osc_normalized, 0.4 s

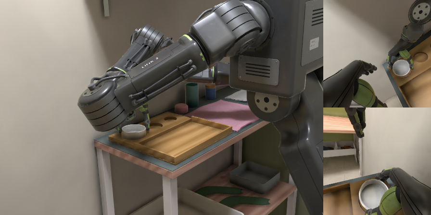R 500 104 42, -35 29 -89, 64 76 0, 77, tips 14 2 124, 24 94 125, 6 95 125, -11 43 56, -22 42 51. L 417 183 177, 0 0 -100, -100 0 0, 96, tips 15 12 123, 21 -106 124, 4 -106 125, -13 -107 122, -28 -104 102. Base. Camera -428 955 544, 65 -69 -33, -74 -67 -4

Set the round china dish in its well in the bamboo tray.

[0.001, 0.004, -0.031, 0.000, 0.000, 0.000, -0.33, -0.008, -0.148, 0.007, 0.003, 0.085, 0.001, 0.003, 0.066, 0.011, 0.000, 0.000, 0.000, 0.000, 0.000, 0.000, 0.000, 0.000, 0.000, 0.000, 0.000, 0.000, -1.00, 0.000, 0.000, 0.000, 0.000, 0.000, 0.000, 0.000, 0.000, 0.000, 0.000, 0.000, 0.000, 0.000, 0.000, 0.000, 0.000, 0.000, 0.000]
